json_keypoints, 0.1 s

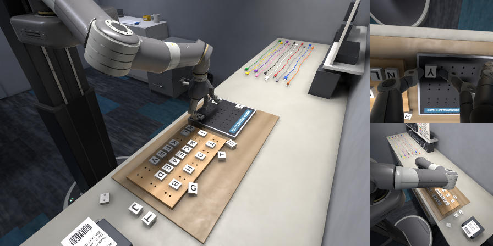R 459 241 830, 1 4 -100, 16 99 4, 38, tips 0 -32 175, 30 121 161, 0 29 178, -30 122 160. Camera 755 -492 1373, -36 71 -60, 90 44 -2
{"arm": {"points": [457.8, 236.6, 950.3, 454.6, 212.5, 829.3, 463.8, 269.2, 831.4], "thumb": [0.0, -31.6, 175.2], "index": [30.3, 120.7, 160.7], "middle": [0.0, 29.2, 177.8], "ring": [-30.3, 121.6, 159.8]}}

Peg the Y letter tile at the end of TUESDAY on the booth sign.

{"arm": {"points": [459.4, 233.9, 963.2, 456.0, 207.9, 842.1, 465.8, 268.2, 844.4], "thumb": [0.0, -34.6, 176.2], "index": [30.3, 123.8, 157.6], "middle": [0.0, 29.4, 177.8], "ring": [-30.3, 124.5, 157.4]}}
